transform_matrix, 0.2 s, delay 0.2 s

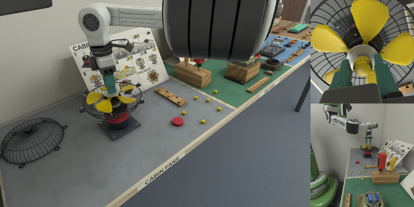R 749 -14 183, 0 0 -100, 97 -26 0, 38. Base. Camera 175 215 531, 65 -48 -59, -63 -78 -7
matrix: 0.256 0.967 -0.001 0.749 0.967 -0.256 0.005 -0.014 0.004 -0.003 -1.000 0.183; gripper: 0.038
base: 0.000 0.000 0.000

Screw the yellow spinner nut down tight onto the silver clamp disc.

matrix: -0.607 0.795 -0.005 0.750 0.795 0.607 0.000 -0.014 0.003 -0.004 -1.000 0.183
